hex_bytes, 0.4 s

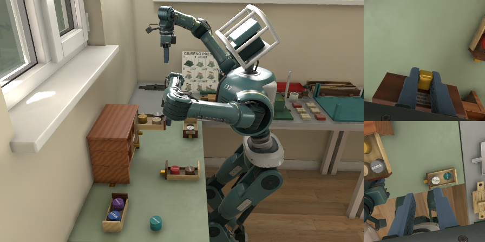R -69 421 1408, -1 100 0, 3 0 100, 27. L -52 664 1229, -15 99 1, -2 0 -100, 17. Base. Camera 851, 1 47 88, 100 -1 0

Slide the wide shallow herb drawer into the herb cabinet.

800800800800800800C005D47F9864800800800ECD800800800
